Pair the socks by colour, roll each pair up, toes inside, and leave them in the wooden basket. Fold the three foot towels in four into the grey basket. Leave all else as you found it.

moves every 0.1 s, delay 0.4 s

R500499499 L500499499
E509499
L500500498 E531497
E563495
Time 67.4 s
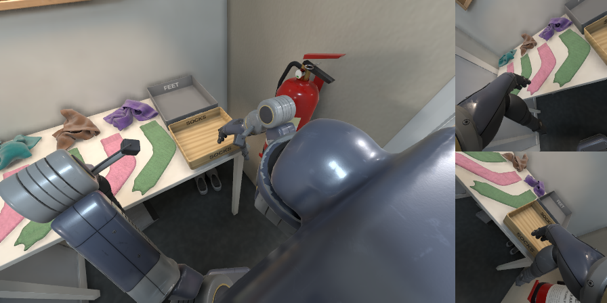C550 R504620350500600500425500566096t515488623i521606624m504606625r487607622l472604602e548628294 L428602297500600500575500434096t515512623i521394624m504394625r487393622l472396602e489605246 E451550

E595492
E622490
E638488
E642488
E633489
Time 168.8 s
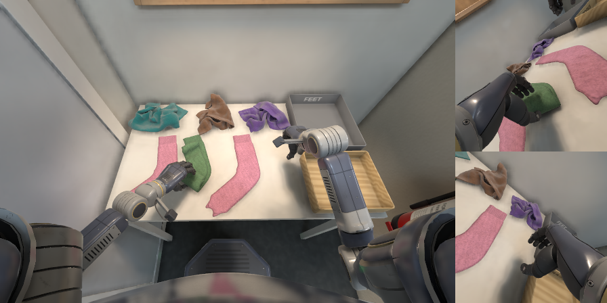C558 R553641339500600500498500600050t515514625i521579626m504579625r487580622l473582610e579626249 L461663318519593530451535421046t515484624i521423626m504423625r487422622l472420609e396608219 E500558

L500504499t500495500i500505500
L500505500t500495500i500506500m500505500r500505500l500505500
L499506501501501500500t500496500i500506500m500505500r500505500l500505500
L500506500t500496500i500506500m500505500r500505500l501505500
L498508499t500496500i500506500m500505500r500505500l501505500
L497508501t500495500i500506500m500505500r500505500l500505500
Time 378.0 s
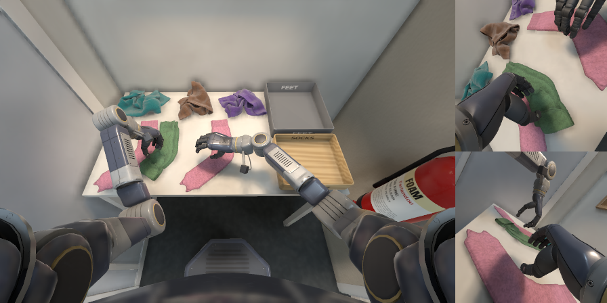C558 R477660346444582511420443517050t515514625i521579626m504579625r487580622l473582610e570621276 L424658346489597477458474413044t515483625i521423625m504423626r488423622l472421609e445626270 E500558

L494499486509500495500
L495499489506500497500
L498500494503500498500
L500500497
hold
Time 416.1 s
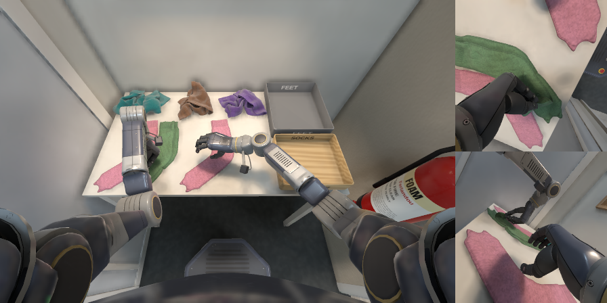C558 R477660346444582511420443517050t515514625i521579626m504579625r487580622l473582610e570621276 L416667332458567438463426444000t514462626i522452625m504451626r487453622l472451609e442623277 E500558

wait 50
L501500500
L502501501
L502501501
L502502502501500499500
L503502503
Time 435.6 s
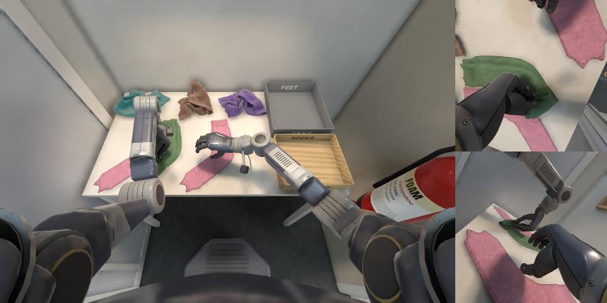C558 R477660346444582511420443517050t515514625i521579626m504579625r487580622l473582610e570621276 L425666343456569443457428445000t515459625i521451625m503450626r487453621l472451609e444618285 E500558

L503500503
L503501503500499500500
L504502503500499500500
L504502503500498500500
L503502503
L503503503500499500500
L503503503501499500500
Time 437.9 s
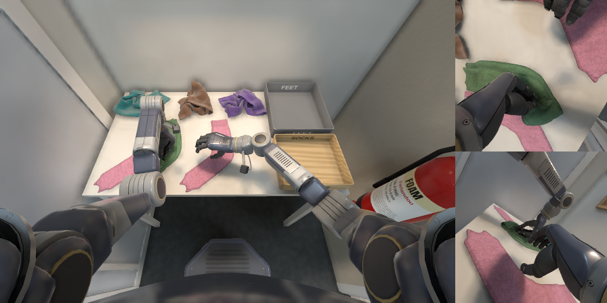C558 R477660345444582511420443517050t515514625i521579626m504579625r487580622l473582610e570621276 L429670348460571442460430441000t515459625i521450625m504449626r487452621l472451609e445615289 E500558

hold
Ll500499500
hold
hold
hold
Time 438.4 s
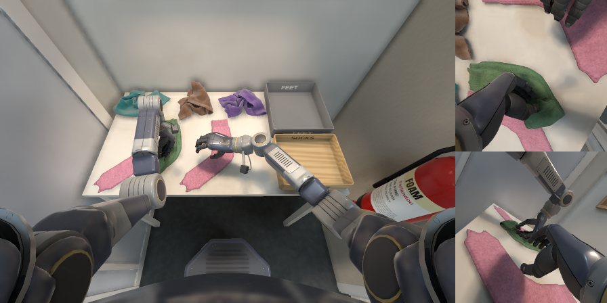C558 R477660346444582511420443517050t515514625i521579626m504579625r487580622l473582610e570621276 L429669349461574445458433439012t515467624i521440625m504439625r487440621l473438609e445616287 E500558

L501496500503500498500t500509500i500491500m500491500r500491500l500491500
L502492501506500496500t500517500i500483500m500486500r501487500l501487501
L501488500508500494500t500520500i500481500m500482500r500482500l500484500
L501486499510500493500m500486500r500486500l500489500
L500486498511500492500l500491499
L499487497512500491500t500502500
L498488496512500491500
L497489496512500491500
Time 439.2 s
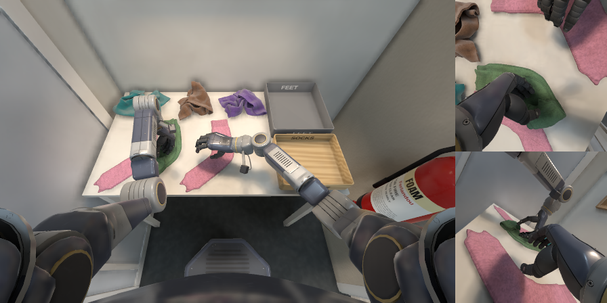C558 R477660345444582511420443517050t515514625i521579626m504579625r487580622l473582610e570621276 L430667350465579449455438435035t515479624i521427625m504429625r488429621l473427610e445618285 E500558

L497490495513500491500
L496492494513500491500
L495493492512500491500
L495493491512500491500
L494494490513500491500
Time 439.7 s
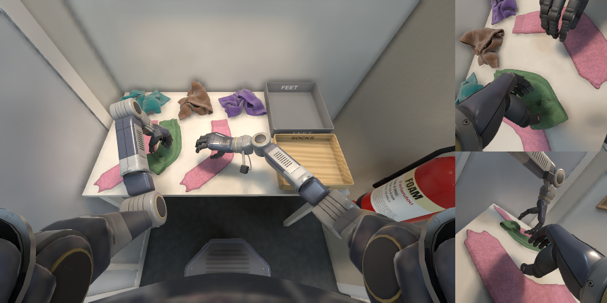C558 R477660346444582511420443517050t515514625i521579626m504579625r487580622l473582610e570621276 L430660350480594471447465423055t515488624i521419625m504418625r487418621l473415609e445623276 E500558

L492495489513500491500
L492496489511500492500
L492497489510500493500
L494498491509500494500
L495500493506500495500
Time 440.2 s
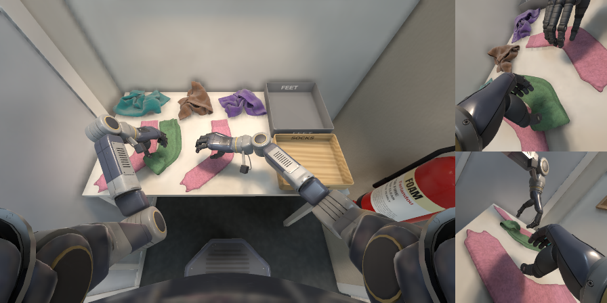C558 R477660346444582511420443517050t515514625i521579626m504579625r487580622l473582610e570621276 L427657347496600495443494418055t515488624i521419625m504418625r487418621l473415609e445628266 E500558

L498500496
L500500498501500499500
hold
hold
L499501496500501501500t500495500i500504500m500504500r500504500l500505500
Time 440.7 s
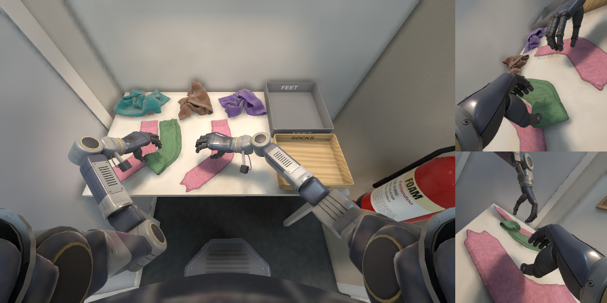C558 R477660346444582511420443517050t515514625i521579626m504579625r487580622l473582610e570621276 L424655343508599513443515419055t515488624i521419625m504418625r487418621l473415609e446630258 E500558

L497504492500502501500t500494500i500505500m500505500r500505500l500506500
L496508489499503500500i500505500m500505500r500505500l500506500
L495510487499503500500t500496500i500505500m500505500r500505500l500504500
L496513489499504501500t500499500i499500500m500501500
L497515491499504501500t500495500i500502500m500501500
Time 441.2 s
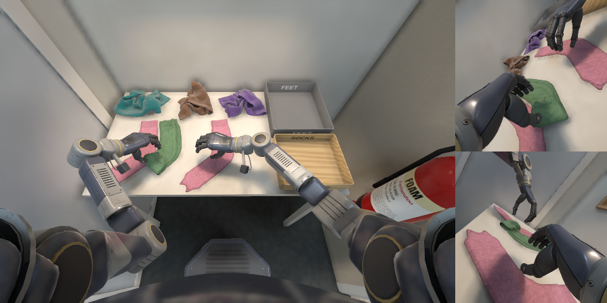C558 R477660346444582511420443517050t515514625i521579626m504579625r487580622l473582610e570621276 L424656342510599514443517420053t515487624i521419625m504419625r487419621l473417609e446630258 E500558

L498515494499503501500t500498500m500502500
L500516497t500497500i500502500m500502500
L501516499t500501500i500499500m501500500
L501515500t500501500i500501500m500501500
L500513500499500501500
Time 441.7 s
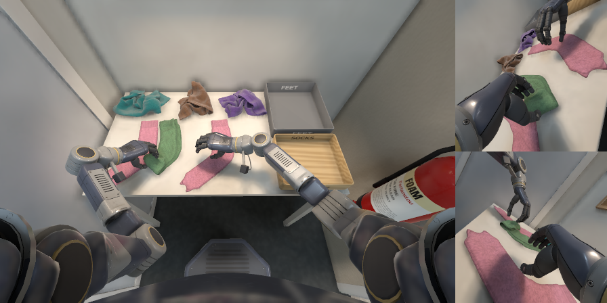C558 R477660346444582511420443517050t515514625i521579626m504579625r487580622l473582610e570621276 L421661337510599512438516423042t515482624i521425625m504424625r487426621l473423609e446630256 E500558

L500509499i500501500
L500504499
Lt500499500
hold
hold
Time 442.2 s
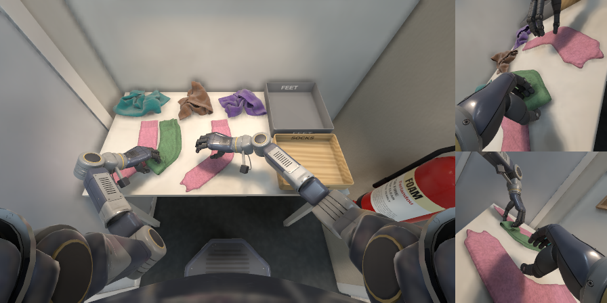C558 R477660346444582511420443517050t515514625i521579626m504579625r487580622l473582610e570621276 L421671336509599510437514424038t515480624i521427625m504427625r487426621l473423609e446631255 E500558

Lt500495500i500504500m500505500r500505500l500505500
L501501499
Lt500495500i500504500m500505500r500505500l500505500
Lt500496500i500505500m500505500r500505500l500505500
Lt500496500m500505500r500505500l500505500
Lt500496500i500505500m500505500r500505500l500505500
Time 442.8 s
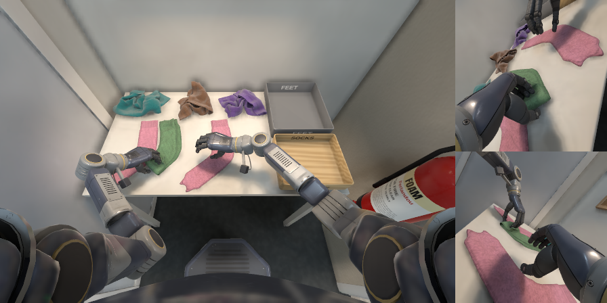C558 R477660346444582511420443517050t515514625i521579626m504579625r487580622l473582610e570621276 L421672336509599511437514424036t515479624i521427625m504428625r487427621l473425609e446631255 E500558

Lt500496500i500505500m500505500r500505500l500505500
Lt500496500i500505500m500505500r500505500l500505500
Lt500496500i500506500m500506500r500505500l500505500
Lt500495500i500506500m500506500r500505500l500505500
Lt500495500i500507500m500506500r500505500l500505500
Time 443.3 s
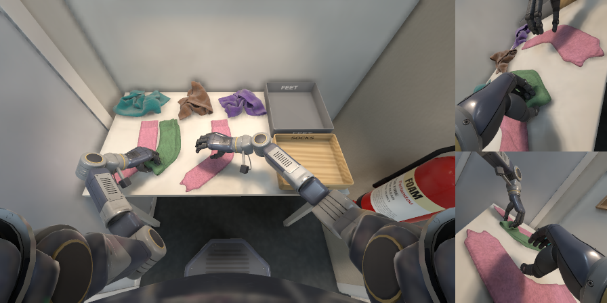C558 R477660346444582511420443517050t515514625i521579626m504579625r487580622l473582610e570621276 L421672336509599511437514424022t515471624i521434626m504435626r487436622l473434609e446631255 E500558

Lt500494499i500507499m500506499r500505500l500505500
Lt500494499i500508499m500507499r500506500l500505500
Lt500494499i500508499m500507499r500506500l500505500
Lt500498499m500501499r500506500l500505500
Lt501492498i499506498m500503498
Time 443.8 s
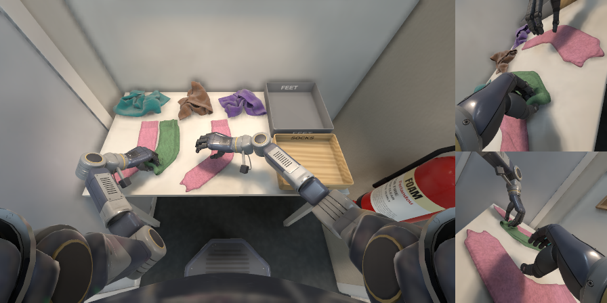C558 R476660346444582511420443517050t515514625i521579626m504579625r487580622l473582610e570621276 L421671336509599511437514424010t515466625i521440626m504441626r487443622l472442609e446631255 E500558

Lt501485496i499508497m501505498
Lt502481494i499510496m501507498
hold
hold
hold
Ll500501500
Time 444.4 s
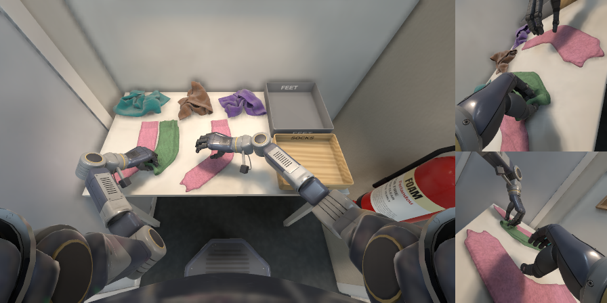C558 R476660346444582511420443517050t515514625i521579626m504579625r487580622l473582610e570621277 L421671336509599511437514424005t515465625i521445626m504444626r487450623l472449609e446631255 E500558

L500503498
hold
L500503499
hold
hold
hold
hold
L501503499
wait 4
L501500499498500501500
L501497499496500503500
L501494500494500505500
L502490501493500506500
L503488502492500506500
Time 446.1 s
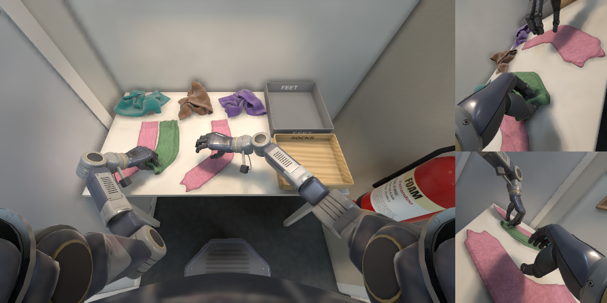C558 R477660346444582511420443517050t515514625i521579626m504579625r487580622l473582610e570621277 L421671337508599511437514424004t515464625i521445626m504445626r487451622l472451609e446631255 E500558

L503488502492500507500
L504489503491500508500
L504489504490499508500
L504490505489499508500e502494519
L505491505489499509500r500501499
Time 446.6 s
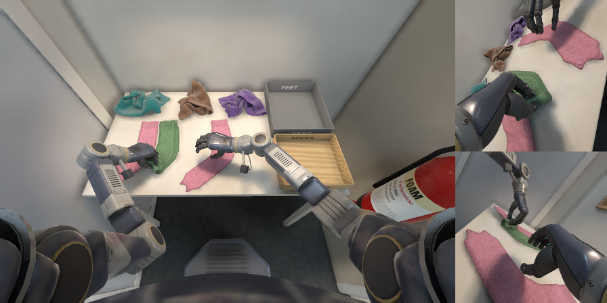C558 R477660346444582511420443517050t515514625i521579626m504579625r487580622l473582610e570621276 L422668337500600500436499423004t515464625i521445626m504445626r487451622l472451609e445630258 E500558

L506492505489499509500
L505493505489498509500
L504495505489498509500
L505498505489499509500
L505499505489499509500
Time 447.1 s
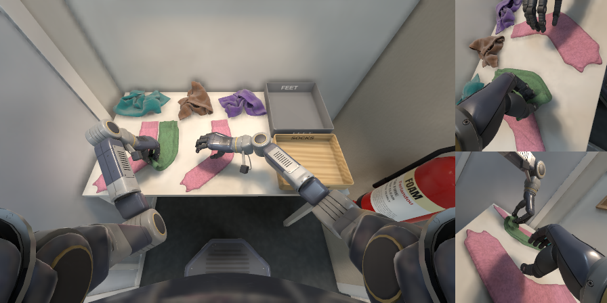C558 R477661346444582511420443517050t515514625i521579626m504579625r487580622l473582610e570621276 L423663339484597480439475425004t515465625i521445626m504445626r487451622l472451609e446628266 E500558

L505499505490498508500
L504499505490498508500
L504500504491499508500
L503500503493499506500
L502500502495500504500
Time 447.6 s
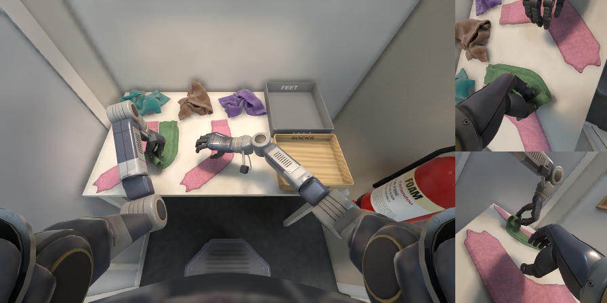C558 R477661346444582511420443517050t515514625i521579626m504579625r487580622l473582610e570621276 L425660341470586460448449431004t515465625i521446626m504445626r487452621l472451609e446623276 E500558

L502499500497500502500
L501499499
hold
hold
hold
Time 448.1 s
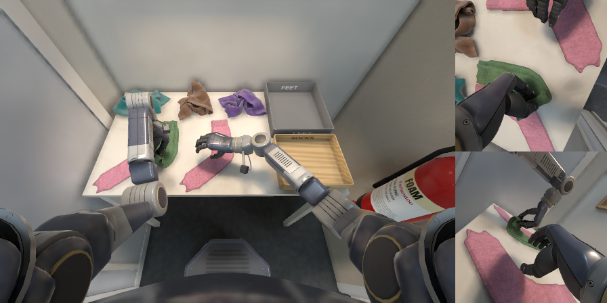C558 R477661346444582511420443517050t515514625i521579626m504579625r487580622l473582610e570621276 L426660343461575447456434439004t515465625i521446626m504445626r487452621l472451609e446619283 E500558

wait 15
L500501499
L500503498499500501500
L499506498498500501500
L499507498498500501500
L500507499498500502500
L501508499498500502500
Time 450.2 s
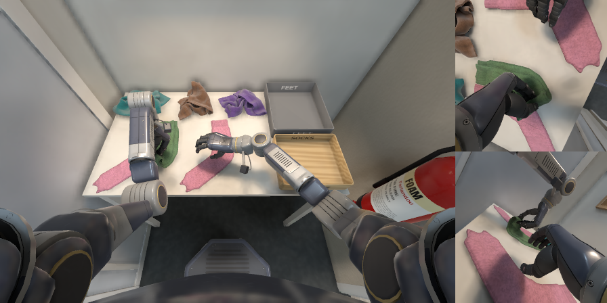C558 R477661346444582511420443517050t515514625i521579626m504579625r487580622l473582610e570621276 L426660343460574446457433440004t515465625i521446626m504445626r487452621l472451609e446619284 E500558

L501508501498499502500
L502507502499498501500
L503505504499498501500
L503503505499497501500
L503501506500497500500
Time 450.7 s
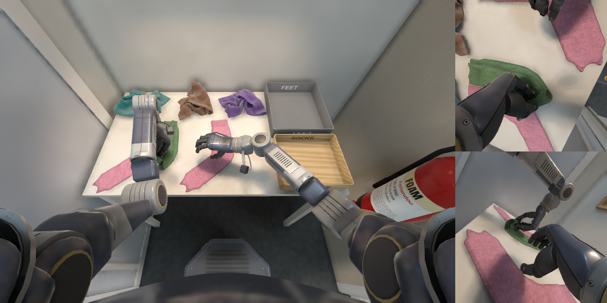C558 R477661346444582511420443517050t515514625i521579626m504579625r487580622l473582610e570621276 L426664343459571443458429443004t515465625i521446626m504445626r487452621l472451609e446618284 E500558

L504500508500497500500
L504500508500496500500
L504500508500496501500
L503501507500497500500
L503501507500497500500
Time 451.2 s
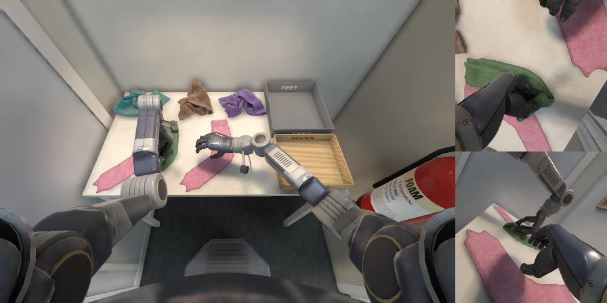C558 R477661346444582511420443517050t515514625i521579626m504579625r487580622l473582610e570621276 L427667345460568439462427443004t515465625i521446626m504445626r487452621l472451609e446616288 E500558

L502501506500496500500
L502501506500497500500
L502501505500498500500
L501501503500498500500
hold
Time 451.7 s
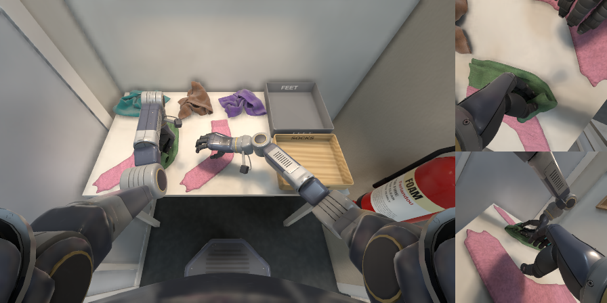C558 R477661345444582511420443517050t515514625i521579626m504579625r487580622l473582610e570621276 L429668350464568436466427441004t515465625i521446626m504445626r487452621l472451609e446611293 E500558

hold
hold
L501499499
hold
hold
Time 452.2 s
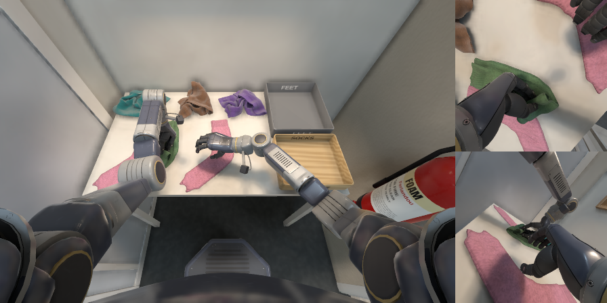C558 R477661345444582511420443517050t515514625i521579626m504579625r487580622l473582610e570621276 L430669353467568434469426440004t514465625i521446626m504445626r487452621l472451609e445608296 E500558

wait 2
L500499499501500500500t502483495i500508497m500505498l500499500
L501498500502499500500t501490496i500503498m500500498r500495501l499495501
L501498501t501499498i500495499m500495499r500489501l499490501
L501498501501499499500t501504500i499492500m500493500r501492499l500489500
L501498501502499499500t500505500i500493500m500494500r501490500l501490500
L501498500t500505500r500494500l501494499
Lt500502500i500499500m500499500
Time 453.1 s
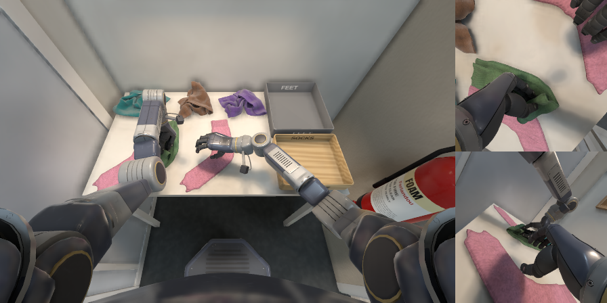C558 R477661345444582511420443517050t515514625i521579626m504579625r487580622l473582610e570621276 L430669353467569435470427438004t515465625i522446626m504445626r487451622l472449609e446609296 E500558

hold
Lt500499500
hold
hold
L501499500501500499500
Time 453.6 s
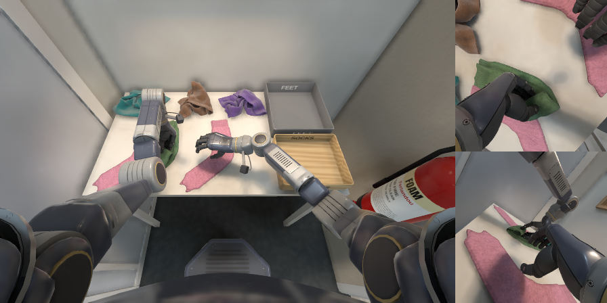C558 R477661345444582511420443517050t515514625i521579626m504579625r487580622l473582610e570621276 L431668354469570436470429437017t515470624i521437625m504437625r487437622l472436609e446609296 E500558

L502499502
L502499503502500499500
L503498504502500499500
L503499505502500499500
L503499505503500499500
L503498504504500498500
L503496504505500498500
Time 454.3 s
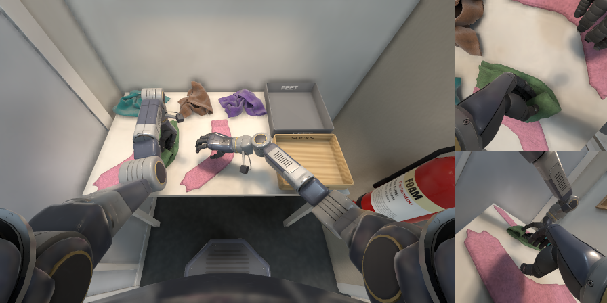C558 R477661345444582511420443517050t515514625i521579626m504579625r487580622l473582610e570621276 L431668356470572438469431435016t515469624i521437625m504437625r487437622l472436609e446608296 E500558

L502495503505500498500
L502495502505500498500
L502495502504500498500
L502496501503500498500
L501497500
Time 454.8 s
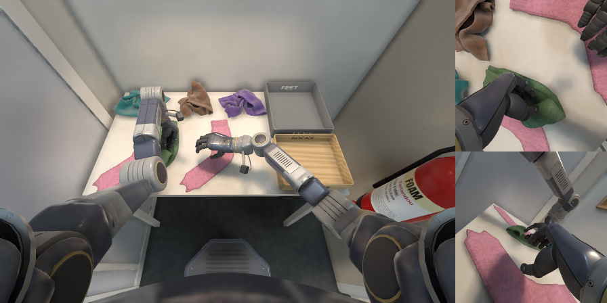C558 R477661345444582511420443517050t515514625i521579626m504579625r487580622l473582610e570621276 L433667359472577443467436431016t515469624i521437625m504437625r487437622l472436609e446609296 E500558

hold
hold
hold
hold
hold
hold
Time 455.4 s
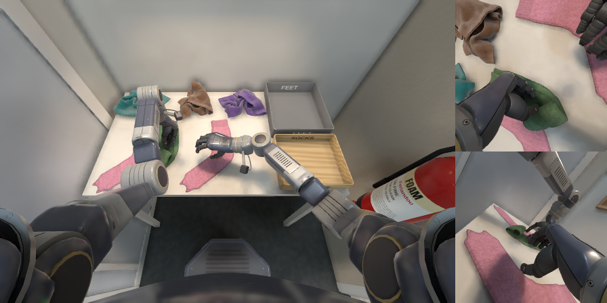C558 R477661345444582511420443517050t515514625i521579626m504579625r487580622l473582610e570621276 L434666360474581447465441427016t515469624i521437625m504437625r487437622l472436609e447610294 E500558

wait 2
Lt500501500i500499500m500499500r500498500l500498500
L500496499503500499500t500510500i500491500m500491500r500490500l500490500
L500491499506500497500t500513500i500487500m500488500l500487500
L500488498508500496500i500490500r500490500
L500486498510500495500
L500486497512500494500m500498500
L500487497513499493500
L499489495514499494500
L497491493514499494500
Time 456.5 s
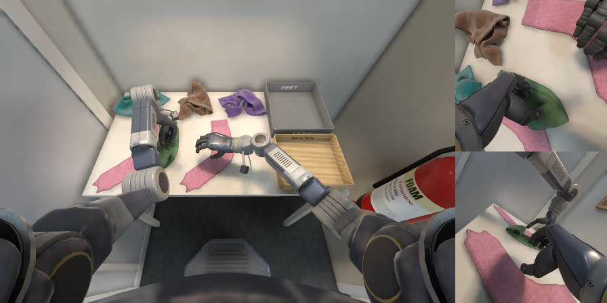C558 R477661345444582511420443517050t515514625i521579626m504579625r487580622l473582610e570621276 L434662361478587455462450422040t515481624i521425625m504426625r487426622l472423609e447613291 E500558

L496492491513498494500
L495493489513498494500
L494494487514498494500
L493495485514498493500
L493496484513498494500
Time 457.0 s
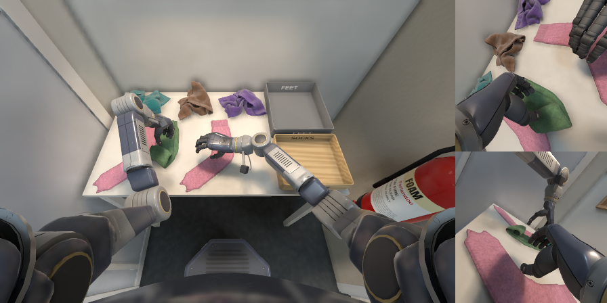C558 R477661346444582511420443517050t515514625i521579626m504579625r487580622l473582610e570621276 L433656359490597479459477412042t515482624i521425625m504424625r487424622l472422609e448621280 E500558

L493497484511498495500
L494499486509499496500
L495499490507499497500
L498499494
L500500498
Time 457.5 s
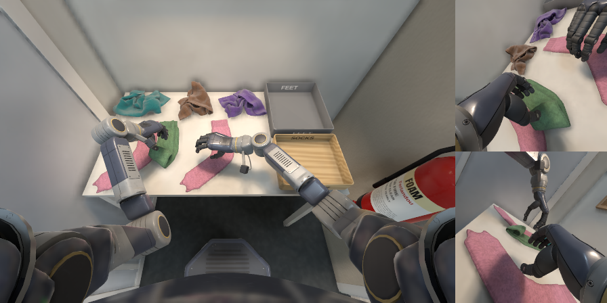C558 R477661346444582511420443517050t515514625i521579626m504579625r487580622l473582610e570621276 L431654354500600503461502408042t515482624i521425625m504424625r487424622l472422609e448628265 E500558

hold
hold
L499501496500502499500
L497504493501504499500
L495507490501506500500
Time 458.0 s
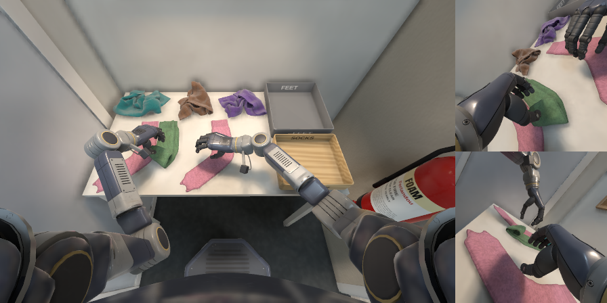C558 R477661346444582511420443517050t515514625i521579626m504579625r487580622l473582610e570621276 L429653350504599513463514408042t515482624i521425625m504424625r487424622l472422609e449630257 E500558

L494510488501508500500
L494512489501509499500
L495513491501510499500
L497513494501509499500
L498514496501506500500
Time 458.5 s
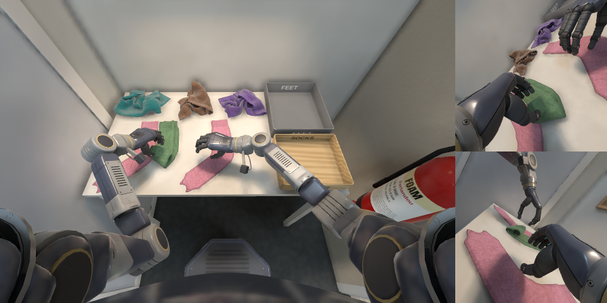C558 R477661346444582511420443517050t515514625i521579626m504579625r487580622l473582610e570621276 L427656348506599513457515411042t515482624i521425625m504424625r487424622l472422609e448630256 E500558

L500514498500503500500
L500515499
L501515500
L501514500499500501500
L501511500
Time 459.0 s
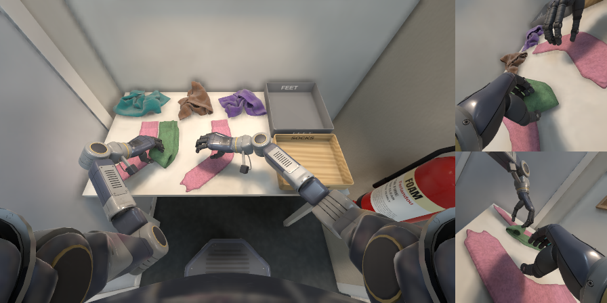C558 R477661346444582511420443517050t515514625i521579626m504579625r487580622l473582610e570621276 L425664344509599514444517419042t515482624i521425625m504424625r487424622l472422609e447630257 E500558

L501508500
L501505499
hold
hold
hold
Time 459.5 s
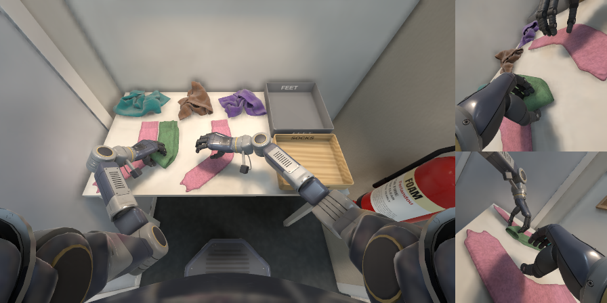C558 R477661346444582511420443517050t515514625i521579626m504579625r487580622l473582610e570621276 L425671345509599513444515419042t515482624i521425625m504424625r487424622l472422609e447630257 E500558

Lt500495500i500505500m500505500r500506500l500506500
hold
Lt500495500i500505500r500506500l500506500
Lt500496500i500505500m500504500r500506500l500505500
Lt500496500i500506500m500504500r500506500l501505500
Lt500496500i500506500m500504500r500506500l501505500
Lt500496500i500506499m500504500r500507499l500505500
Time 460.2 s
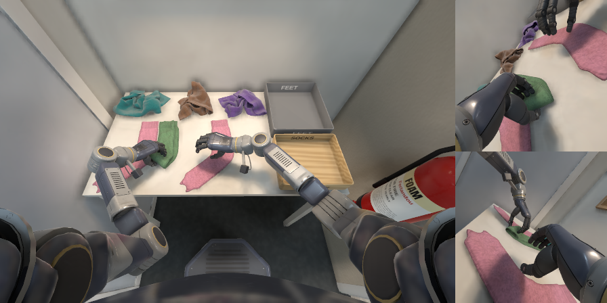C558 R477661346444582511420443517050t515514625i521579626m504579625r487580622l473582610e570621277 L426671345509599513444516419036t515478624i521428625m504427625r487428622l472427609e447630257 E500558

Lt500496500i500507499m500504500r500507499l500504500
Lt500496500m500504501r501507499l500504500
Lt500495500i500505500m500504501r501506500l500504500
Lt500495500i500505500m500504501r500506500l500504500
Lt500495500i500506500m500505500r500506500l500504500
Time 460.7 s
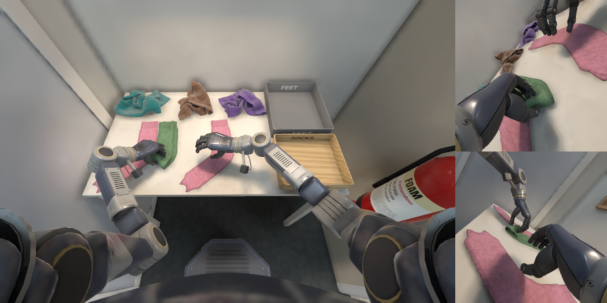C558 R477661346444582511420443517050t515514625i521579626m504579625r487580622l473582610e570621277 L426671345509599514444516419025t515473624i521433626m504433625r487435622l473435609e447630257 E500558

Lt500494500i500507500m500505500r500507499l500504500
Lt500493499i500508499m500506499r500507499l500504500
Lt500492499i500509499m500506500r500507499l500505500
Lt500496499i500504499m500506500r500507499l500505500
Li499505499m500501500r501505499
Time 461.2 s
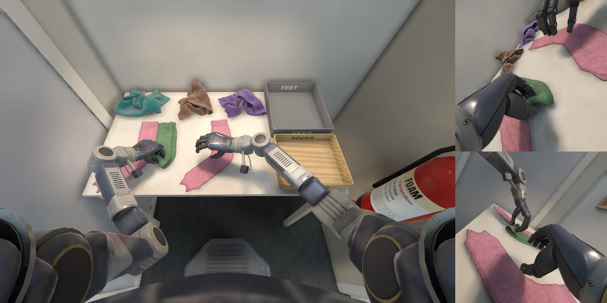C558 R476661346444582511420443517050t515514625i521579626m504579625r487580622l473582610e569621277 L426671345509599514444516419015t515469625i521438626m504439626r487442623l472441609e447630257 E500558

Lt500489497i499509497m500503498
Lt501483495i499511496m500504498
Lt501480494i499513496m500505498
hold
hold
